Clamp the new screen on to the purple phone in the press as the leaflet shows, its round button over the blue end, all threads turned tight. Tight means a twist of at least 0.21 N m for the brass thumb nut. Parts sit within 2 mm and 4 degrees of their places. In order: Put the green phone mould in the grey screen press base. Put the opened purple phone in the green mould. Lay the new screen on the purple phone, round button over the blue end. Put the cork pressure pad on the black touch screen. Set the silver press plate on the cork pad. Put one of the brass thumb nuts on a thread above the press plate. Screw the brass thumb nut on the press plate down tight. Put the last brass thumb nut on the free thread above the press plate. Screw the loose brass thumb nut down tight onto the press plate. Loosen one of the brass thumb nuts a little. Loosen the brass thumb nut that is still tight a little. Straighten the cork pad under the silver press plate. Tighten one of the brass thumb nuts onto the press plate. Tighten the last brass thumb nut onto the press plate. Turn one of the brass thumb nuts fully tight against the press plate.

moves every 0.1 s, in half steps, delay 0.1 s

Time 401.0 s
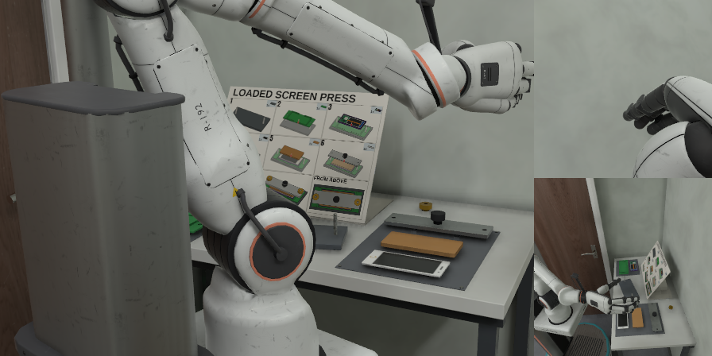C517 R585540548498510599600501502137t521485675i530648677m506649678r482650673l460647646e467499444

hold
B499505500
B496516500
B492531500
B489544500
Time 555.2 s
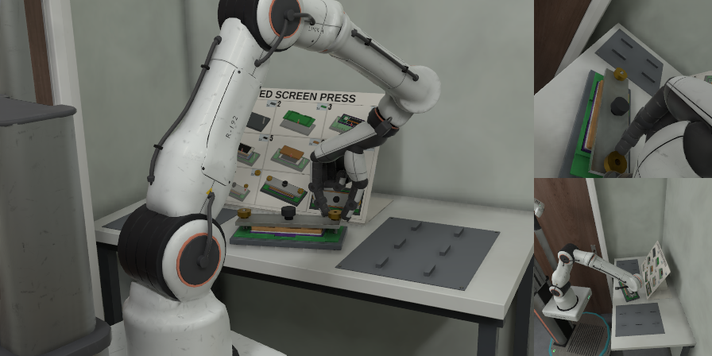C517 R533617584495600502412495548010t521544676i522587678m510561597r486557586l470557577e499515506

hold
Rm500500496r499501497l500501497
hold
Rm500501497r499502498l500501498
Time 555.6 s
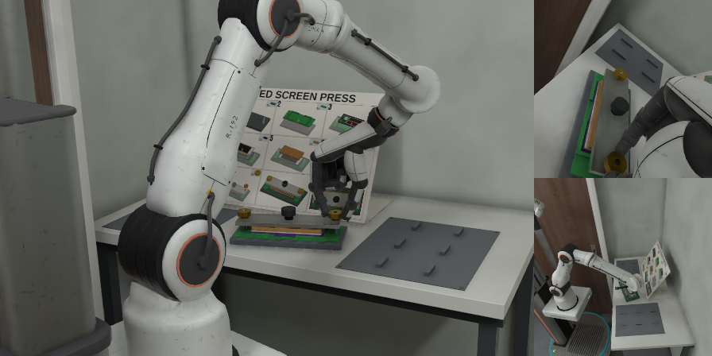C517 R533617584495600502412495548010t521544676i522587678m510561592r486558582l470558574e499515506

hold
Rm499502498r500502498l500501499
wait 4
Rt501511497i502489497m500500501r500500501l500500501
Rt500499500i500501500m500500503r500499502l500499502
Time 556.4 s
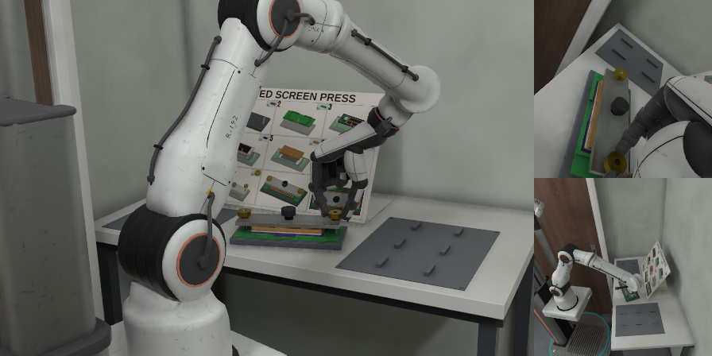C517 R533617584495600502412495548011t521543676i522587678m509564589r486560579l469560572e499515506

Rt499495500i500505500m500499504r500499503l501499503
Rt494496500i505504500m500500504r500499503l501499503
Rt488501500i512499500m500500503r500500503
Rt483507500i516494500m500500503r500500503l500500502
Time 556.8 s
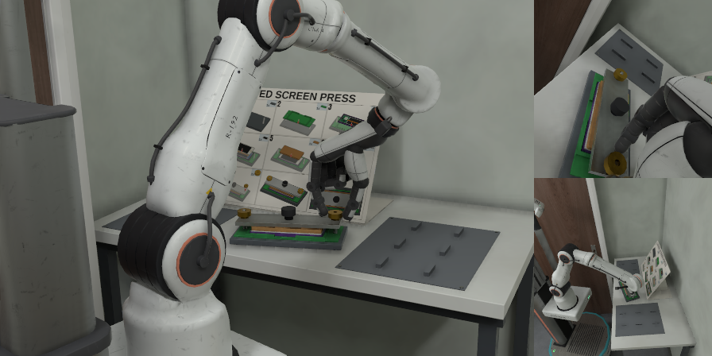C517 R533617584495600502412495547017t515540677i529591678m509563594r486559584l469558576e499515506

Rt486509500i514491500
Rt494510500i505491499m500500502l501500502
Rt504511499i497489498r500499501
Rt510513499i493487497m500500501r500499501
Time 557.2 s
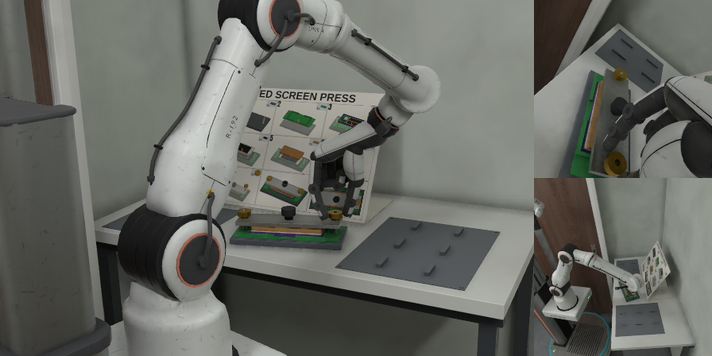C517 R533617584495600501412495547000t503551677i540581678m509563596r486559586l469558578e500516506

Rt512508499i494490497m500500501r500500501
Rr500500501
Rt512507499i494491496m500500501
Rt512507498i493491496r500500501l500499501
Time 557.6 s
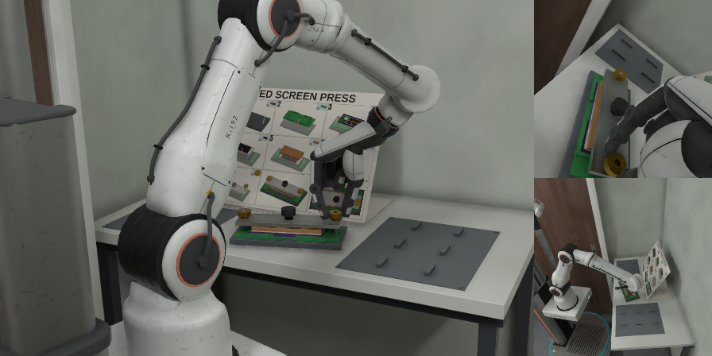C517 R533617585495600502412495547000t506551677i538581678m509563597r486558587l470558578e500516506

Rt514508498i493491496m500500501
Rt515509497i493490495
Rt515511496i493489495
Rt514512496i493488495
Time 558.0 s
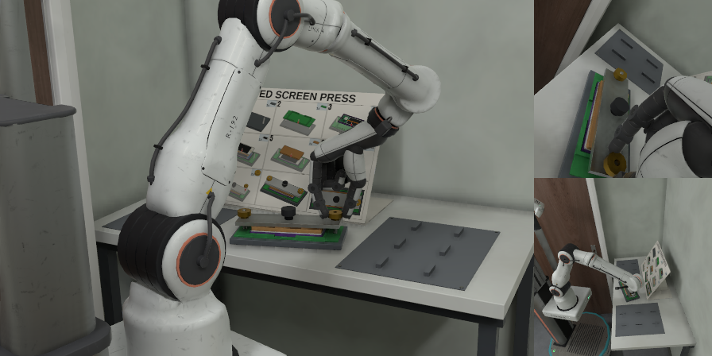C517 R533617585495600502412495547008t512545677i530586678m509563598r486558588l469557579e500516506

R499498497t513514496i495487496
Rt506500500i497500500
Rt503497500i499503500
Rt501496500i500504500
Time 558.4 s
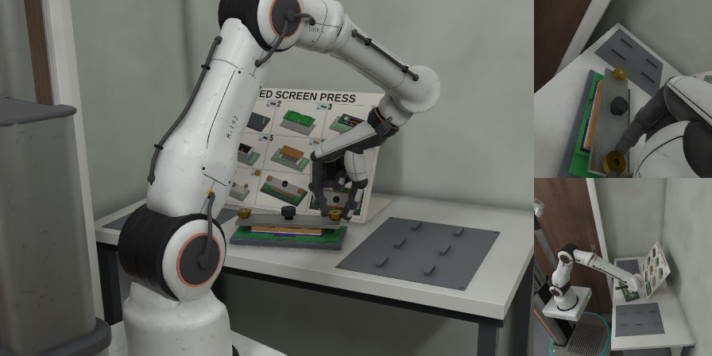C517 R533617585495600502412495547014t520542677i522589679m509563598r486558588l469557579e500516506

Rt499497499i503503499r500500501
Rt491500500i509500500
Rt484505500i514495500
Rt483509500i515491500
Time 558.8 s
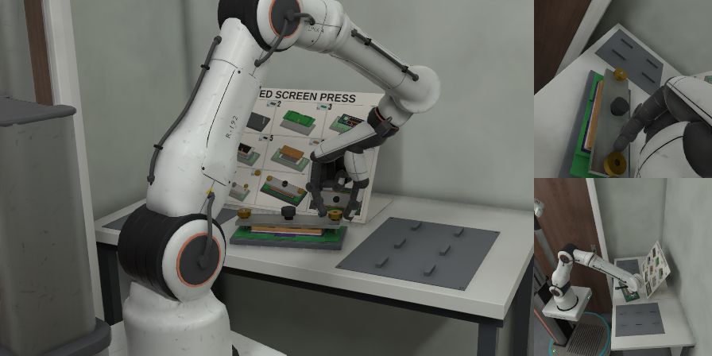C517 R533617585495600502412495547017t515540677i529591678m509563598r486558588l469557579e500516506

Rt490510499i509491499
Rt501511499i501490498
Rt509512499i495488497
Rt511512499i493487497
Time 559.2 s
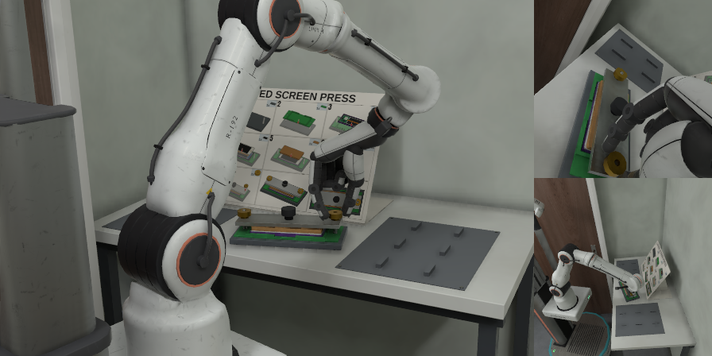C517 R533617585495600502412495547000t503551676i541581677m509563598r486558588l469557579e500516506

Rt511507500i493490497
Rt512507499
Rt512507499i493491496
Rt513508497i493490495
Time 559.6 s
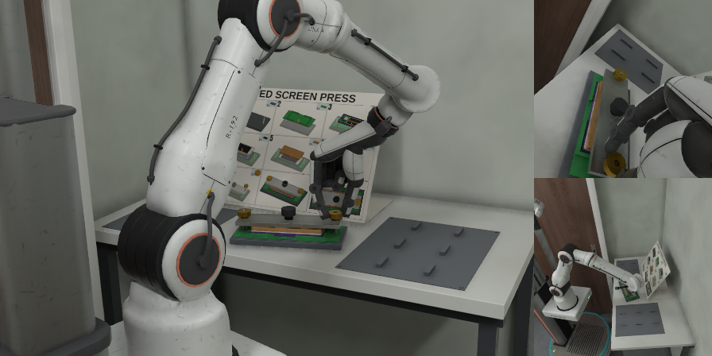C517 R533617585495600502412495547002t507549677i537582679m509563598r486558588l469557579e500516506

Rt513509497i492490495
Rt513510496i493489495
Rt513512496i494488495
Rt512513496i495487496
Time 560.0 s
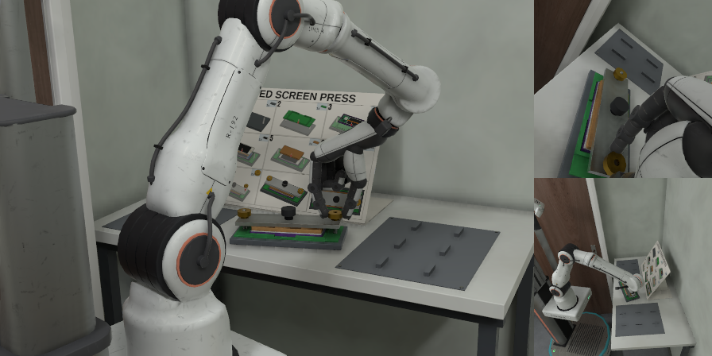C517 R533617585495600502412495547009t515545677i528586678m509563598r486558588l469557579e500516506

Ri497487496
Rt503498500i497502500
Rt501495500i499505500
Rt500496500i501504500
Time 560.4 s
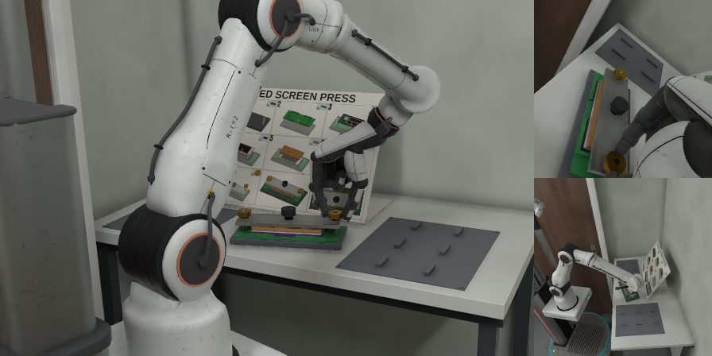C517 R533617585495600502412495547013t520542677i522588678m509563598r486558588l469557579e500516506

Rt494498500i507502500
Rt486503500i513497500
Rt483508500i516493500
Rt487510500i512491500
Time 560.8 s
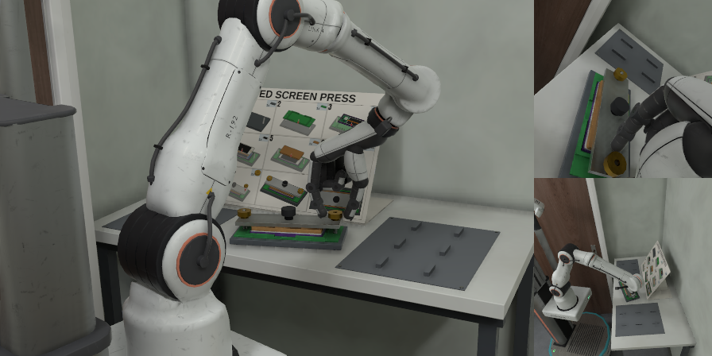C517 R533617585495600502412495547015t510541677i533589678m509563598r486558588l469557579e500516506

Rt497510500i504491499
Rt506512499i496489497
Rt511513498i493487496
Rt511507499i494490497
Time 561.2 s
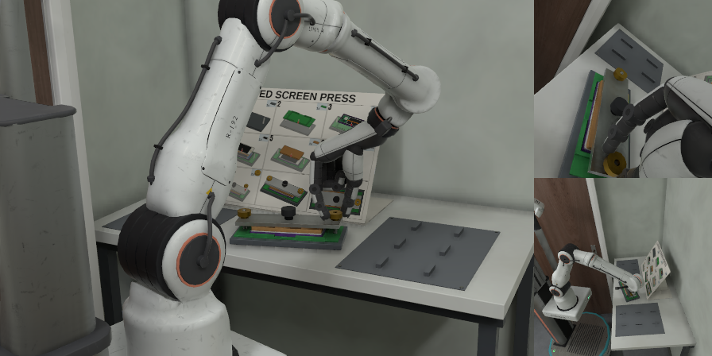C517 R533617585495600501412495547000t504552677i539580678m509563598r486558588l469557579e500516506

Rt511506499i494491497
Rt512506499
Rt512508498i493491496
Rt513509497i492491495
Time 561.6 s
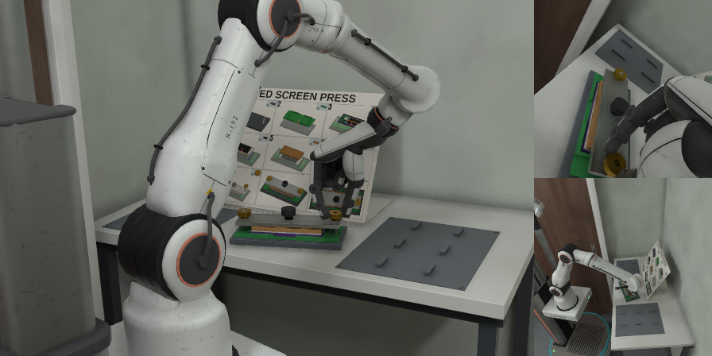C517 R533617585495600502412495547002t507549677i536582678m509563598r486558588l469557579e500516506

Rt514509497i492491495
Rt514511496i493489495
Rt514513496i495488496
Ri496487496
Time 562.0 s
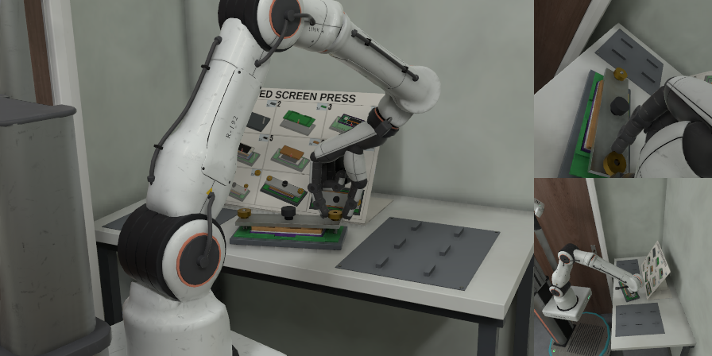C517 R533617585495600502412495547011t516543677i525587678m509563598r486558588l469557579e500516506

Rt505500500i497501500
Rt503497500i499503500
Rt501496500i500504500
Rt497498500i504503500
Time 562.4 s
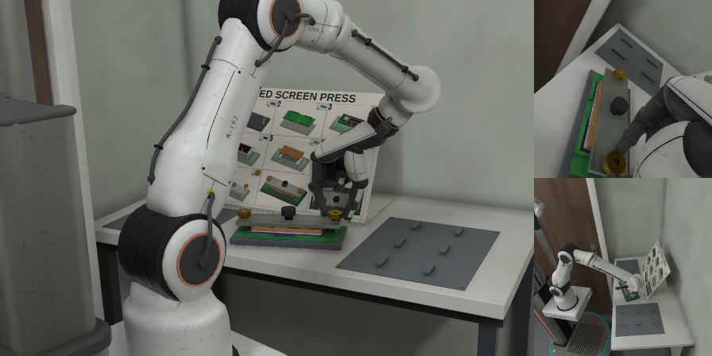C517 R533617585495600502412495547016t521540677i522590678m509563598r486558588l469557579e500516506

Rt489501500i510500500
Rt484506500i516495500
Rt485509500i515491500
Rt492510499i507491499
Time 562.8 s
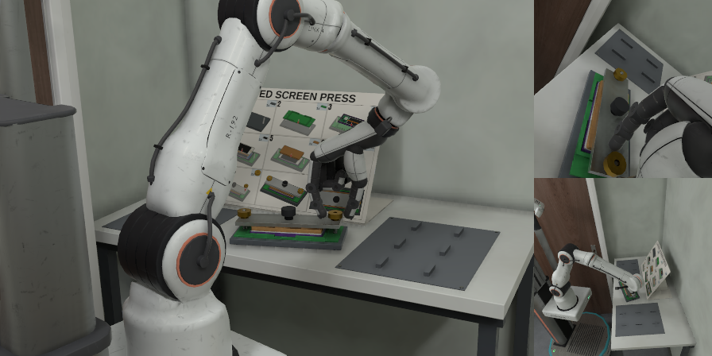C517 R533617585495600502412495547010t505544677i539587679m509563598r486558588l469557579e500516506

Rt502511499i499489498
Rt509513499i493487497
Rt511512498i493487496
Rt512507500i494490497
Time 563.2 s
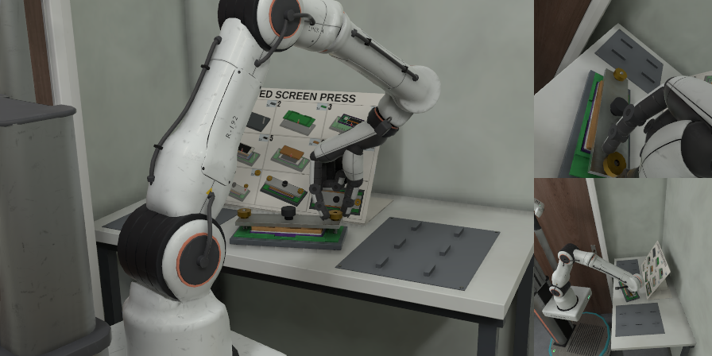C517 R533617585495600502412495547000t504552677i539581678m509563598r486558588l469557579e500516506

Rt512507499i494490496
Rt513507499i493491496
Rt514508497i493490495
Rt514509497i492490495
